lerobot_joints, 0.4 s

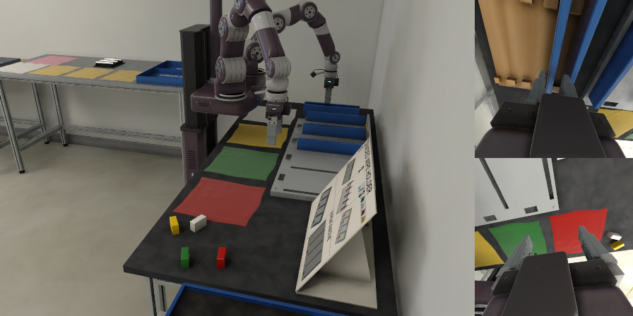R joints 50 9 29 100 0 42 -50, 291 -462 1062, 0 0 -100, 0 -100 0, 94. L joints 31 37 24 90 1 29 -31, 418 401 934, 0 0 -100, 0 -100 0, 33. Torso joints 781. Base. Camera 495 -1667 1567, -24 87 -44, 96 27 0
{"right_j1.pos": 49.9, "right_j2.pos": 9.2, "right_j3.pos": 29.3, "right_j4.pos": 99.6, "right_j5.pos": 0.1, "right_j6.pos": 41.9, "right_j7.pos": -49.9, "right_grip.pos": 100, "left_j1.pos": 30.9, "left_j2.pos": 37.3, "left_j3.pos": 23.8, "left_j4.pos": 89.5, "left_j5.pos": 0.7, "left_j6.pos": 29.1, "left_j7.pos": -31.4, "left_grip.pos": 35, "t1.pos": 781.2, "forward.pos": 0.0, "left.pos": 0.0, "turn_left.pos": 0.0}

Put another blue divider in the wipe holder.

{"right_j1.pos": 49.9, "right_j2.pos": 9.1, "right_j3.pos": 29.3, "right_j4.pos": 99.7, "right_j5.pos": 0.0, "right_j6.pos": 41.9, "right_j7.pos": -49.9, "right_grip.pos": 100, "left_j1.pos": 31.3, "left_j2.pos": 43.5, "left_j3.pos": 25.5, "left_j4.pos": 86.0, "left_j5.pos": -0.2, "left_j6.pos": 24.6, "left_j7.pos": -31.0, "left_grip.pos": 35, "t1.pos": 781.3, "forward.pos": 0.1, "left.pos": 0.1, "turn_left.pos": 0.0}
